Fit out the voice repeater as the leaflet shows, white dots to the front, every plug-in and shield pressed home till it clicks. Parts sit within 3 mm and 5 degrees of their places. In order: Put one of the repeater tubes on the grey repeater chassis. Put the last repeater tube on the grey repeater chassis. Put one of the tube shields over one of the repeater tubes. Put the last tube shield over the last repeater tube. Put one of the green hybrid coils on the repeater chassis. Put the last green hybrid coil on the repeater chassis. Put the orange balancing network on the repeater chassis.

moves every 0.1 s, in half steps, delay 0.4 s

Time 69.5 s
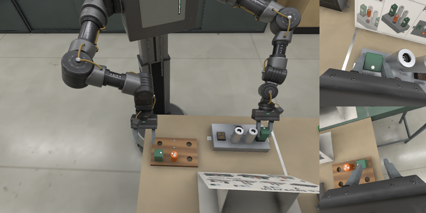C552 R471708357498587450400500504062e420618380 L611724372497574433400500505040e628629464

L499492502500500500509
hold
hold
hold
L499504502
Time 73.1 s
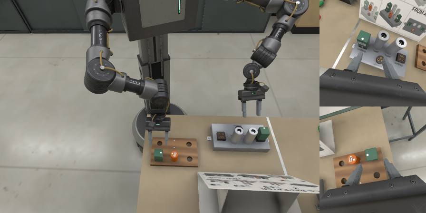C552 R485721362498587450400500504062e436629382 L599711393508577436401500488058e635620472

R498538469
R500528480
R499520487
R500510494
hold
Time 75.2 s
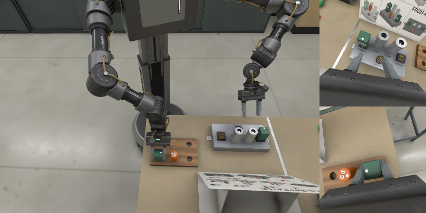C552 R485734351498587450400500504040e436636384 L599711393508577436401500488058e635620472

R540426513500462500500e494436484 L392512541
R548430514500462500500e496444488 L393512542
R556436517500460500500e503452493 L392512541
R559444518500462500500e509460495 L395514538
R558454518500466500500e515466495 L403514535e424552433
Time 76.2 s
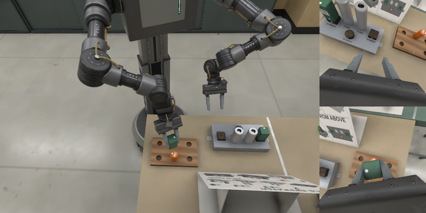C552 R503709356521587455409500458040e435617380 L556716409507577436401500489058e617635452

R566490523501468498500 L451522503e359464417
R572494524500464500500 L466520499e399474451
R582500528500462500500 L480514500e447492478
R585504529500462500500 Le482498492
R583512530500462500500 L506502502500500500500
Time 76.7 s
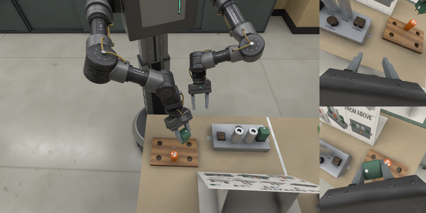C552 R517704361531587461421500438040e441613380 L539721413506577436401499489058e587641434

R581514530498462499500
R575520529498462499500
R573522528501462498500
R575524529501462498500
R575524529500462500500
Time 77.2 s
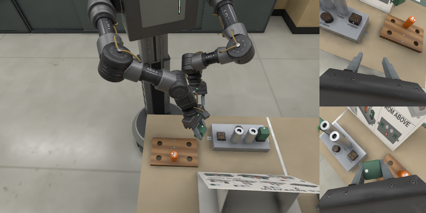C552 R538706368542587473446500416040e453614383 L536723413507577436401500488058e574638428

R571526528500462500500
R565526525500466500500
R552522522498472499500
R535512515498480499500
R518506508
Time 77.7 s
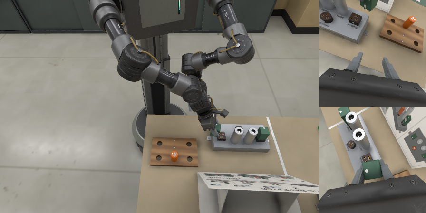C552 R557712375548587489477500403040e468620389 L536723413508577436401500488058e574638428

hold
hold
hold
R498506499
R497516501
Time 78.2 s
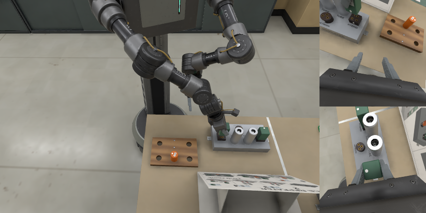C552 R567717378550587498496500400040e480625397 L536723413508577436401500488058e574638428

R499522502
R499520502
R500516500
R498514499
R499512502
R500508500
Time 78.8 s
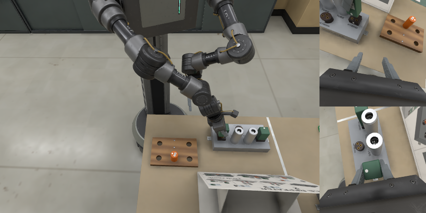C552 R567720378550587498495500400040e480628398 L536723413508577436401500488058e574638428

R500504500
hold
hold
hold
R500508500
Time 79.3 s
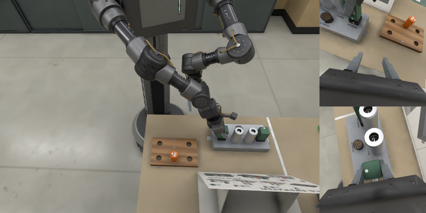C552 R567723378550587497496500400040e481631400 L536723413508577436401500488058e574638428

R502516501
R502520501
R504524500
R504526500
hold
hold
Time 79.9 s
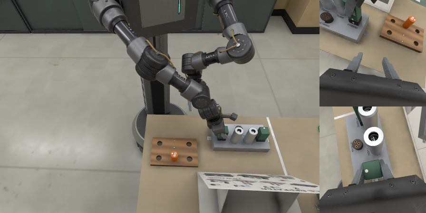C552 R567724378550587498496500400040e482632401 L536723414508577436401500488058e574638428

R500514500
R498504499
R497498501
R497494501
R497492501
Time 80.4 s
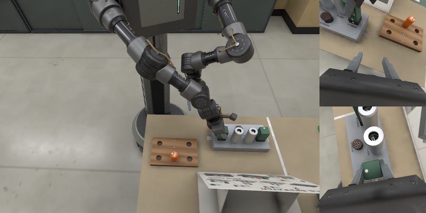C552 R567724378550586497495500400040e483633402 L535723414508576436401500488058e574638428

hold
hold
R497494501500500500510
R497494501500500500509
hold
hold
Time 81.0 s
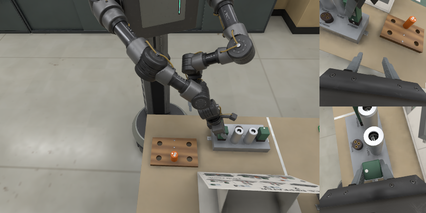C552 R567724378550586497495500400040e481632400 L536723413508577436401500488058e574638428

hold
hold
hold
hold
hold
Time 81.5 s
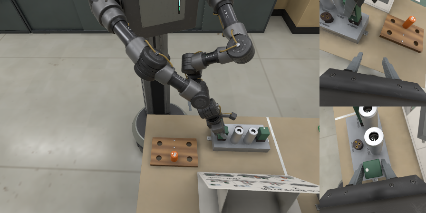C552 R567723379551586497495500400049e481631400 L536723414508577436401500488058e574638428

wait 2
R489480500
R474456500
R454434491
R436430486
R420438469
R413454455 L497500497
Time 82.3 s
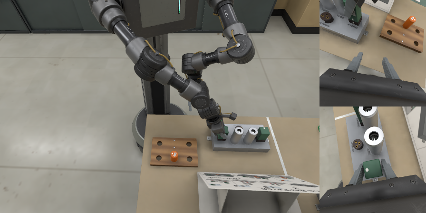C552 R566723379550586498495500400049e480630399 L536723413508577436401500488058e574638428

R407466442 L493500480500502500500
R408474440 L483500458
R407480437 L472500432500506500500
R407482437 L460498414500508500500e510466491
R405484436 L453496404500510500500e498470490
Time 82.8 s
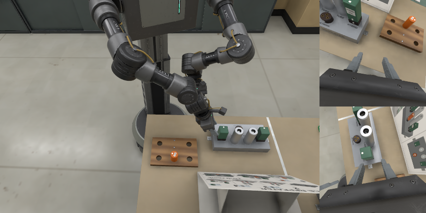C552 R550708373550586497495499400049e461616386 L536723413508577436401500488058e574638428

R409486438 L448498407501508503500
R410486434 L444496405499508502500
R409490433 L441498408499510502500
R409492432 L438498411500510500500
R409496432 L434498414500508500500e448510494
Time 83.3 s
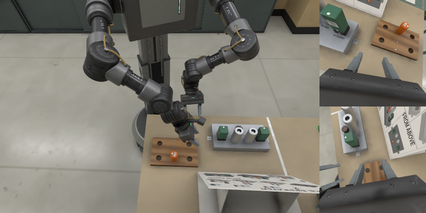C552 R526702358550586497495500400049e441610380 L528724396506577436400501492058e576632426

R419500435 L437498422499508502500e451516497
R428504444 L446498432499508502500e459520500
R445506455 L462498445e469520502
R460506466 L473498461500504500500e475518503
R482502481 L486500481
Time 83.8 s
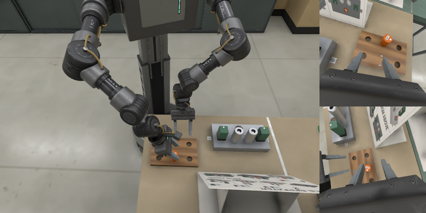C552 R503700341551586498495500400049e426608379 L513723373501577436400501499058e564629423

L494498493
R500500500
hold
hold
L500512489
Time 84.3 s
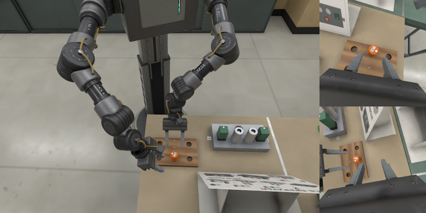C552 R490701330551586498495500400049e422610379 L504723361498577436400500504058e556633423

L499524478
L497536466e479538513
L497542462e473546517
L500542463e472550521
L500536470e471542518
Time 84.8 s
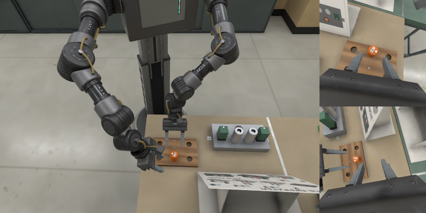C552 R490701330550586497495500400049e422610379 L504724360498577436400500504058e556634423

L500528478
L500518485
L499508491
hold
hold
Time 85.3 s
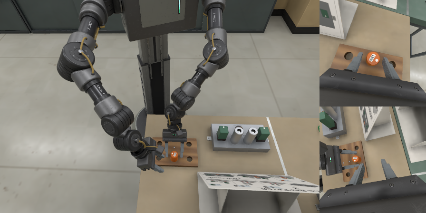C552 R490701330550586497495500400049e422610379 L504733351498577436400500504058e549644427

L501498503499500502460
L502498501499500502460
L500500500500500500460
hold
L497500501500500500460
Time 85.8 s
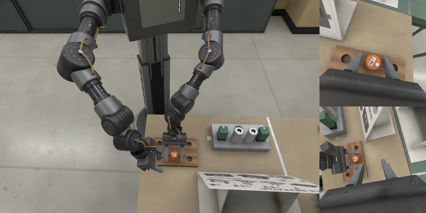C552 R490701330550586497495500400049e422610379 L504736349498577436400500504058e545647428

L500500500500500500490
L502500501500500500490
L502500501500500500490
hold
hold
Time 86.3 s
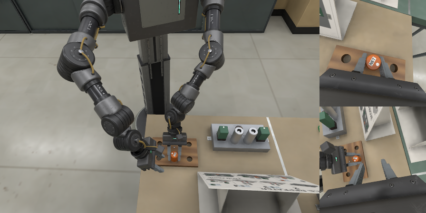C552 R490701330550586497495500400049e422610379 L504736349497577436400500504035e546647428

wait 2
L504482502500502500500
L509462504500506500500
L531440515500516500500
L550428530500528500500
L567424541500534500500
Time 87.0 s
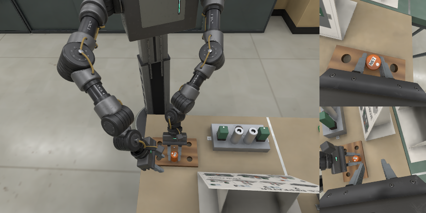C552 R490701330550586497495500400049e422610379 L504736349497577436400500504035e546647428

L573426548502538501500
L578432552502538501500
L579438555500538500500
L580444557500538500500
L586448560502540501500
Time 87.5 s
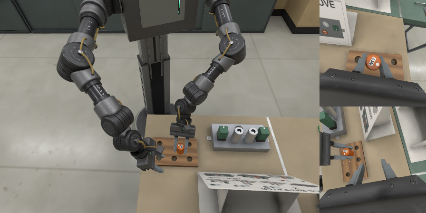C552 R490701330550586498495500400049e422610379 L512722354487576437402500520035e568633425

L592456560502540501500
L593464558502538501500e605472575
L597474558499538502500e599478580
L600484557499540502500e590494585
L602498551500540500500e570500575
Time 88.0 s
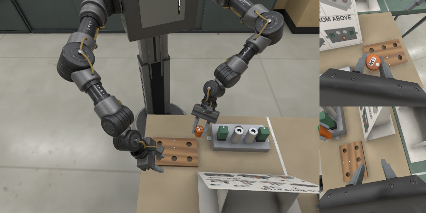C552 R490701330550586498495500400049e422610379 L532706368468577444414501551035e600616433

L606512547502538501500e552500561
L606532538502538501500e532510542
L599548527500538500500e516528524
L583560513500536500500e494538498
L570564503500532500500e479542478
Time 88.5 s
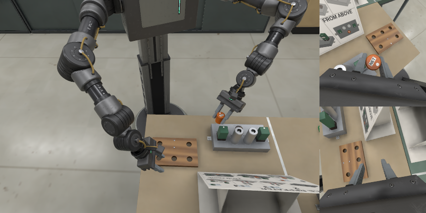C552 R490701330550586497495500400049e422610379 L557701382451576458435500576035e623611452

L547554496501524498500e472538473
L532544496501518498500e474540478
L514524497
L506508500
hold
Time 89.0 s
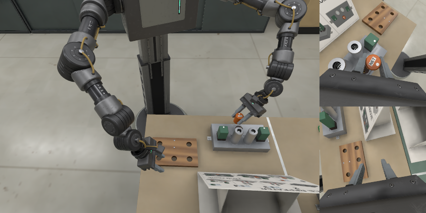C552 R491701330550586497495500400049e422610379 L580713388440576476463500593035e625618456

hold
hold
L498510499
L498520499
L500524500
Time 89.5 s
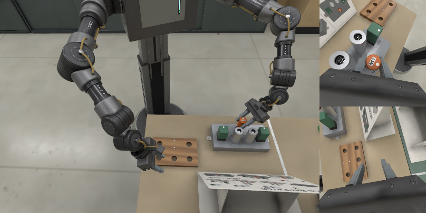C552 R490701330550586497495500400049e422610379 L584718387439577481470500595035e622623453

L500520500
L500518500
L500514500498500499500
L500512500
L500510500
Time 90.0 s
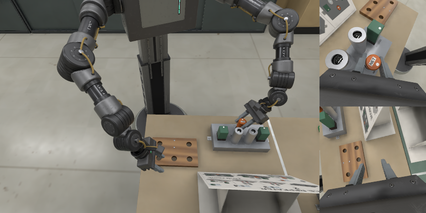C552 R490701330550586497495500400049e422610379 L584722387439577481470499595035e620626453

hold
hold
hold
hold
L498508499
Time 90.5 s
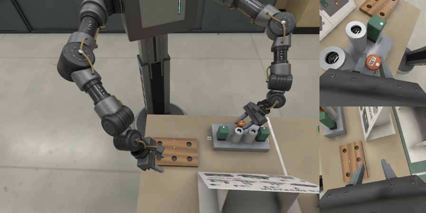C552 R490701330550586497495500400049e422610379 L584725387439577481470500595035e619629452

L496516500
L494520500
L494526500
L494526500
hold
hold
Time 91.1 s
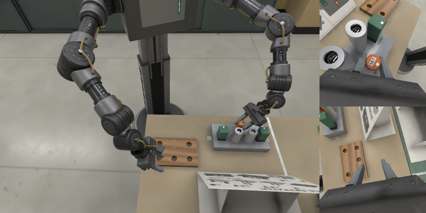C552 R490701330550586497495500400049e422610379 L584726387439577480470501595035e619629452

L496514500
L497504501
L500498500
L500494500
L500494500
hold
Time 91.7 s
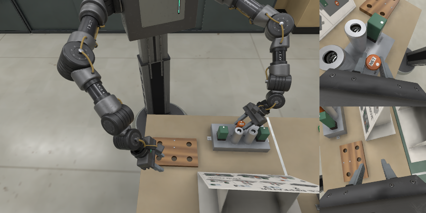C552 R490701330550586497495500400049e422610379 L584726387439576480470501595035e618630452

hold
hold
L500494500500500500510
hold
hold
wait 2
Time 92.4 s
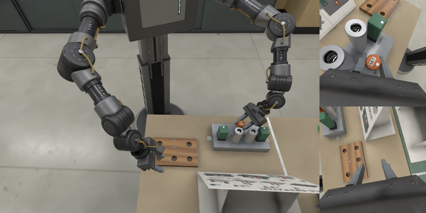C552 R491701330550586497495500400049e422610379 L584726387439576480470500595035e619629452

hold
hold
L511486505
L522470509
L538452512
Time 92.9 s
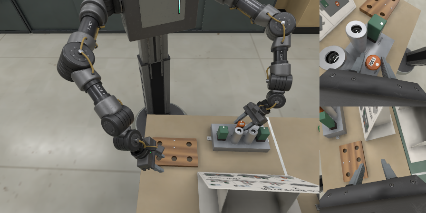C552 R490701330550586497495500400049e422610379 L584725387439576480470500595045e619629452

L547442518
L556430517
L557430520
L551434517
L543444516
